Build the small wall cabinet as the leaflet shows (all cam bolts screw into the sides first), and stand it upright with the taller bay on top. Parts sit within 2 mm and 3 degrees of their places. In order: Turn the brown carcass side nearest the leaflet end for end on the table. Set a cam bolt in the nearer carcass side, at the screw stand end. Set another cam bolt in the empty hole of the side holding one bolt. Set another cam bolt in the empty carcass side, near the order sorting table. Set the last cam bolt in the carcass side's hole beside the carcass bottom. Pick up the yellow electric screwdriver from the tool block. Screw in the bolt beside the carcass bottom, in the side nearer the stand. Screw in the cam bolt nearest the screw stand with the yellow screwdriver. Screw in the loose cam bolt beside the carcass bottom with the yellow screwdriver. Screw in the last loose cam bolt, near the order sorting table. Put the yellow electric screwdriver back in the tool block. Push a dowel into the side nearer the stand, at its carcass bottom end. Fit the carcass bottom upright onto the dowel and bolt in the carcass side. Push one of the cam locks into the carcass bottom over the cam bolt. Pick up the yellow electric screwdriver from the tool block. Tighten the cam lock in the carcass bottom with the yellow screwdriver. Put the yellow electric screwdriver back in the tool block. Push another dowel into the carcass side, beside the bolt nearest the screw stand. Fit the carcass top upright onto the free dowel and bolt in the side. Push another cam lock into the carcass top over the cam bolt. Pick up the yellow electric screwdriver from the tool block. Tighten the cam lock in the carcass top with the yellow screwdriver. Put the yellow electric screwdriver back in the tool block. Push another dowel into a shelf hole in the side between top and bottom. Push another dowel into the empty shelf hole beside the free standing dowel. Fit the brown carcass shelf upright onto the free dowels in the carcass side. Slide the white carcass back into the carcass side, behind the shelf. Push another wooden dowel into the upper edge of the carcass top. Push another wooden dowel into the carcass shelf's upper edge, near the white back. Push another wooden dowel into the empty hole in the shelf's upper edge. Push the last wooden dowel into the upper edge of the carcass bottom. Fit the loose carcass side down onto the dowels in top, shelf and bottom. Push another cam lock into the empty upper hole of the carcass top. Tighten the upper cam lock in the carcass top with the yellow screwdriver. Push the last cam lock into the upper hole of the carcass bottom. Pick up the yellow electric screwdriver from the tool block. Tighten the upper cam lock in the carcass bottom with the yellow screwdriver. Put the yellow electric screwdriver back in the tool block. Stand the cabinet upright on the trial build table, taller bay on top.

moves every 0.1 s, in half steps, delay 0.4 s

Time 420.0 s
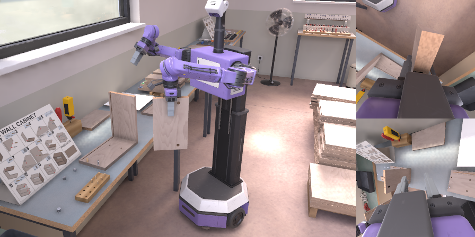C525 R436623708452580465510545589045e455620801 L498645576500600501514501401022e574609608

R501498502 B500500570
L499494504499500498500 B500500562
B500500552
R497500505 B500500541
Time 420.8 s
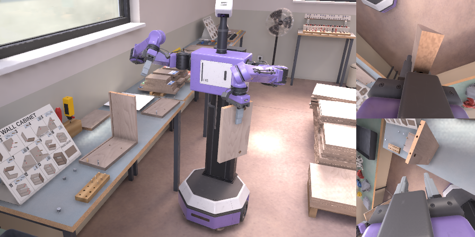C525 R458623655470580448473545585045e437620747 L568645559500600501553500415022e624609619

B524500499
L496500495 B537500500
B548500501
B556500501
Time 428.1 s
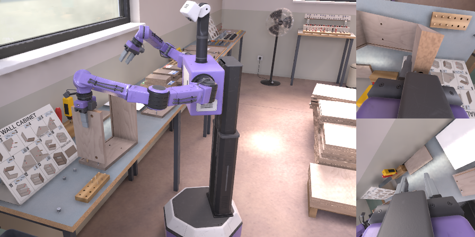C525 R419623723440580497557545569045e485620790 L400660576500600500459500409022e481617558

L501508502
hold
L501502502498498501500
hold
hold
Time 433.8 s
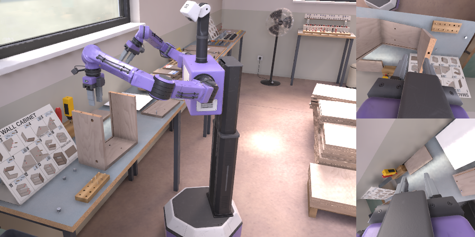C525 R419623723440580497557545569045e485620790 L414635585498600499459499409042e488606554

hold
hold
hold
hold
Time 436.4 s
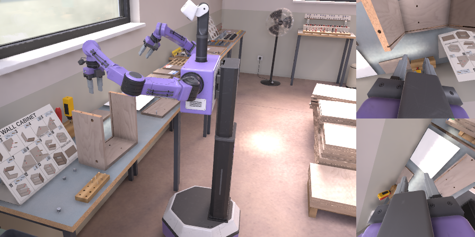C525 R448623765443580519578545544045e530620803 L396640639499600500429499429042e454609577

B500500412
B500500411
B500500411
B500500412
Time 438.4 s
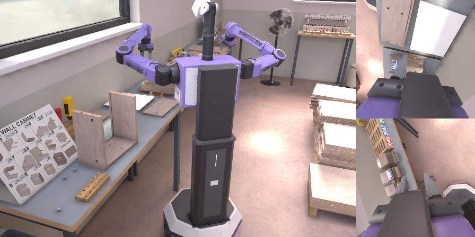C525 R585623801489580559576545452045e659620745 L449640786499600501404499529042e423609708

B494500499
B484500500
B472500500
B462500500
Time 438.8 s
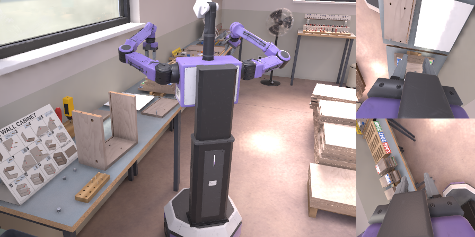C525 R592623799492580559573545448045e663620737 L455640791499600501406499534042e426609716

B452500500
B443500499
B437500499
B433500499
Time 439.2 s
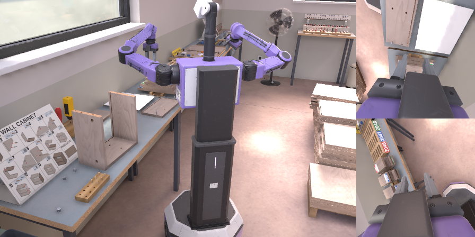C525 R593624792493580559573545448045e664620732 L456641784500600500406500534042e427609710

B431500499
B430500499
B431500499
B435500500
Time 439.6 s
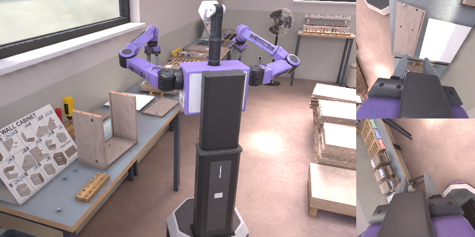C525 R598623768493580559573545448045e669620710 L461640760500600501406499534042e431609688

B441500500
B448500500
B457500499
B468500499
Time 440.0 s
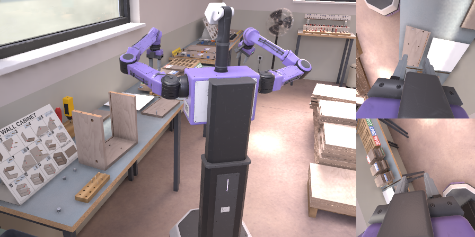C525 R604623739493580559573545448045e674620681 L467640732499600501406499534042e437609660

B479500499
B490500501
B498500509
B501500526
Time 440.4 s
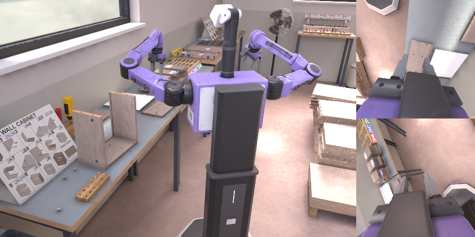C525 R608623717493580560573545448045e679620656 L472640710499600501406499534042e442609636

R497502505 L497502503 B501500545
R494500500 L494500495500498500500 B500500559
L494498494 B500500565
B500500563
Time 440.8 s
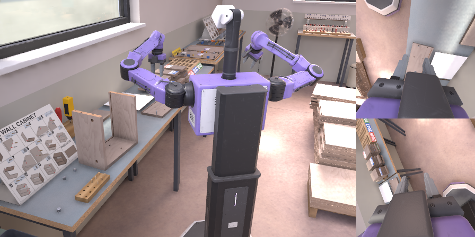C525 R607623716492580559573545449045e680620655 L471640707499600501406499533042e442609632

B500500553
R503500501 B500500536
R504500501 B500500517
L504498501
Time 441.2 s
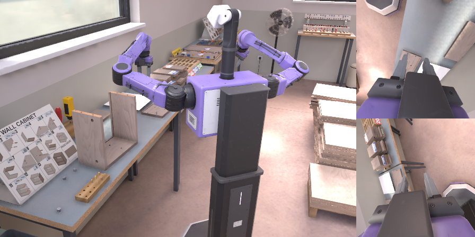C525 R584623722482580557581545462045e667620672 L451640690499600501401499516042e436609614

R506500500 L505500503
hold
hold
hold
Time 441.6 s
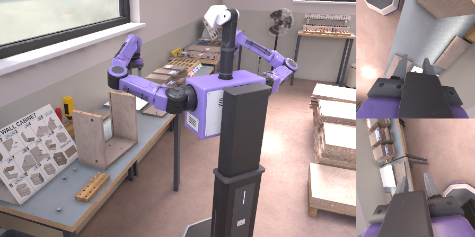C525 R571623723477580555584545469045e657620684 L442640679499600501400499507042e434609599

hold
hold
hold
L491466497500494500481
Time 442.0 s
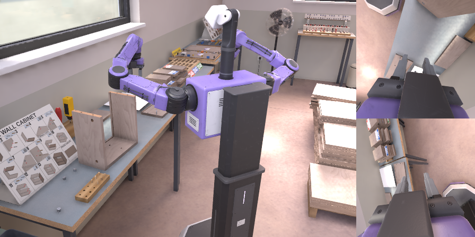C525 R572623723477580555584545469045e657620683 L443640680499600500400499507042e434609600

L476432491503486501500
L446404481506466500500
L419398469509448501500
L391408459511432501500
L379420454513424500500
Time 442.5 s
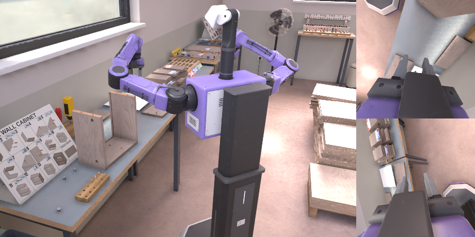C525 R572623723477580555584545469045e657620683 L442639680499600500400499506025e434609600

L373440450512420498500
L377454449513418496500
L382468445513418496500
L389476441515418495500
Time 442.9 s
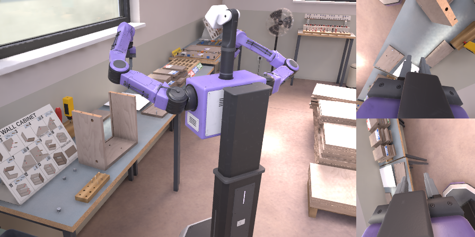C525 R572623723477580555584545469045e657620683 L427621674498600505403499474023e435600594

L394484437515418493500
L402486435514418491500
L409490430516420491500
L416494426516420491500e485522461
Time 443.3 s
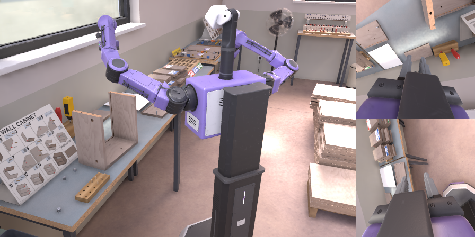C525 R572623723477580555584545469045e657620683 L409613667497599511423505436023e434598590

L427496420517420488500e484528455
L436498417517420486500
L445498412518420484500
L454500408517422482500
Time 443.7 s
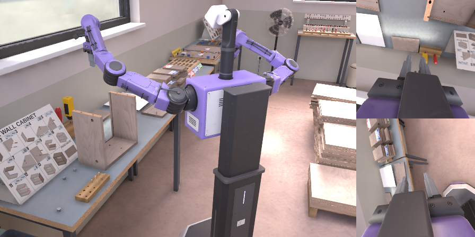C525 R572623723477580555584545469045e657620683 L391610655494598518464515408023e433600585

L463500403517422482500
L472502398517422480500
L481504393519422479500
L488506388520422477500
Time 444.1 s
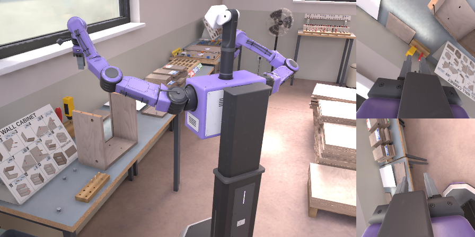C525 R572623723477580555584545469045e657620683 L378610639491596526518527406023e430606573

L497508384521424474500
L504510381521424473500
L511514377521424473500
L517520375520424471500
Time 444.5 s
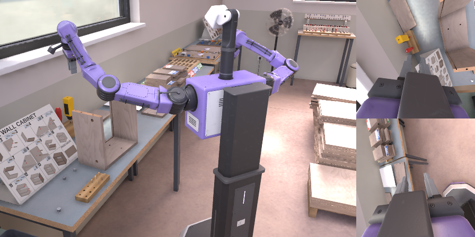C525 R572623723477580555584545469045e657620683 L373610621489594532562532429023e429613559

L522528371522426470500
L524538371521428468500e543564417
L526560376521432468500e556568413
L527584385518438469500e567570414
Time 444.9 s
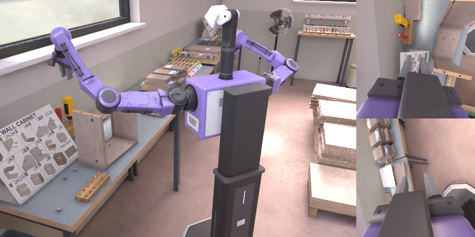C525 R572623723477580555584545469045e657620683 L374612600486591539591527469023e433622544

L520612412514454477500e570584430
L515636443510470484500
L507652475506486492500
L504660492
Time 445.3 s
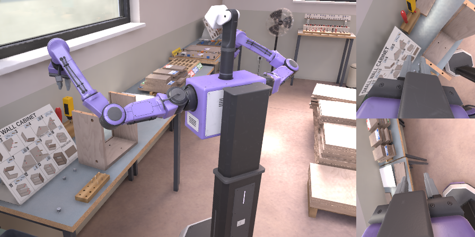C525 R572623723477580555584545469045e657620683 L378620577484588545598510514023e442634529

L500660500
L503660501
L502658499
L502658499
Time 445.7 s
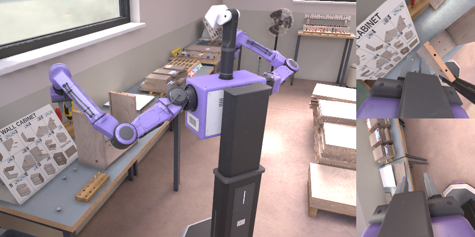C525 R572623723477580555584545469045e657620683 L381640567483586547595501532023e451647524

L500652500
L501642502e545546509
L501618502e537524497
L502590499e526508490
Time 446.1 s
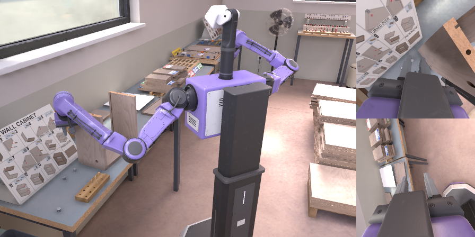C525 R572623723477580555584545469045e657620683 L381668567484586548595500532023e460664525

L501552497
hold
hold
hold
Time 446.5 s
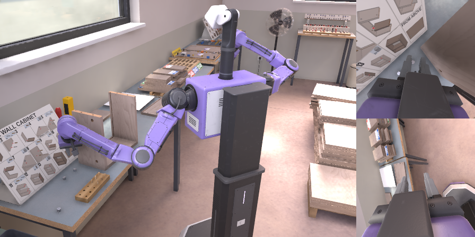C525 R572623723477580555584545469045e657620683 L381695568484587548595500532023e469673527

hold
hold
hold
L499498498
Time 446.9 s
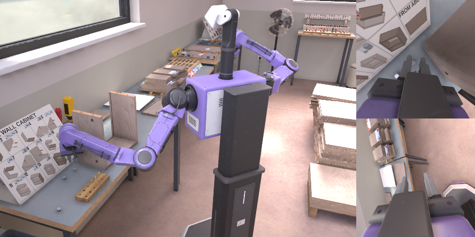C525 R572623723477580555584545469045e657620683 L381700568484586548595500532023e470673527

hold
hold
L500498500
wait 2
L500518500500504500500e500494494
L501536502500508500500e499488490
L501548502500512500500e498484486
L499546503500510500500e498484488
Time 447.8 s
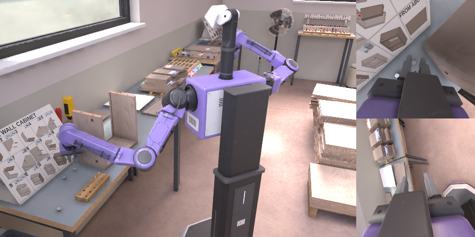C525 R572623723477580555584545469045e657620683 L381700567484587547595500532023e469673527

L498542501e499490490
L500534500e500494494
L502522499
hold
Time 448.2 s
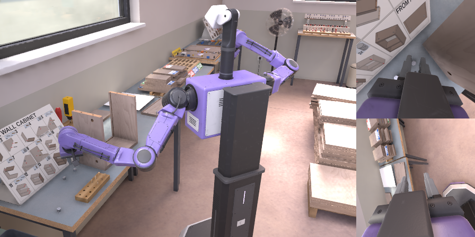C525 R572623723477580555584545469045e657620683 L381704568486587548596500528023e469672525

hold
L500500500500500500477
hold
hold
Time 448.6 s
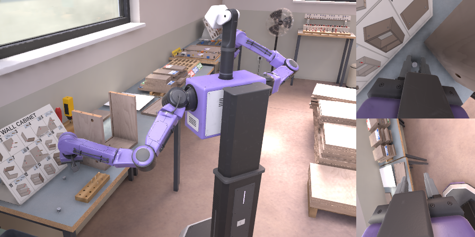C525 R572623723477580555584545469045e657620683 L381711568487587548597500526023e469670524

hold
hold
hold
L497466499
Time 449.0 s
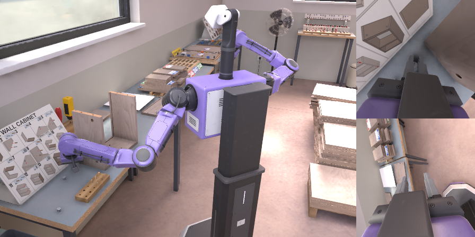C525 R572623723477580555584545469045e657620683 L381711568487587548597500526012e470670524

L491428499500502500500
L475388495
L456370495
L441362493
L434360496
L433366494
L437372495
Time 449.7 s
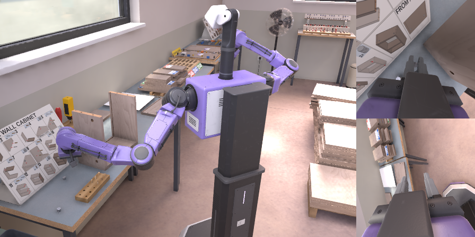C525 R572623723477580555584545469045e657620683 L379701567487587548597500525012e467667522

L448394495
L461420497
L479456498
L489480499
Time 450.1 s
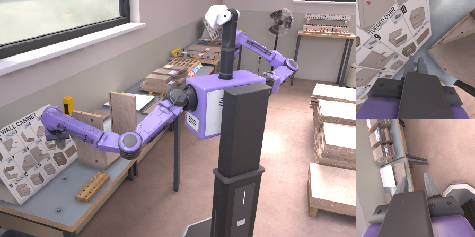C525 R572623723477580555584545469045e657620683 L368677566488587548597499525012e454653523

hold
hold
hold
hold
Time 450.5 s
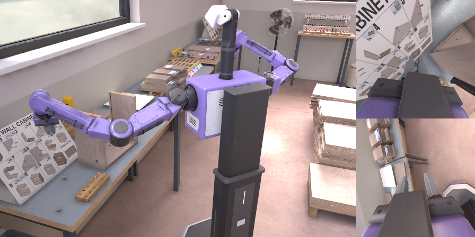C525 R572623723477580555584545469045e657620683 L361662565488587548597500525012e446642527

hold
L502502499
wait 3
B501500500
B510500500
